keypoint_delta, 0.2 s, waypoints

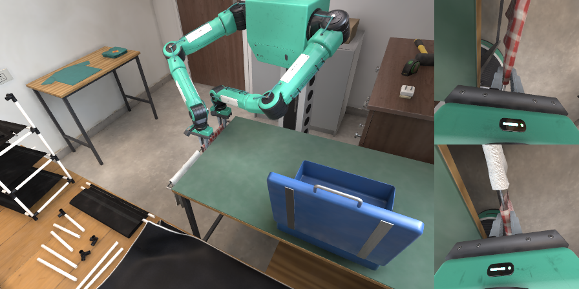R -169 894 1043, 0 100 0, -85 0 52, 17. L -70 897 1204, 1 100 -1, -86 1 51, 17. Base. Camera 1610, -7 65 76, 99 11 0

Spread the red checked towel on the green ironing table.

R500497500497499502504499497 L500497500504501498496501502 B500500500
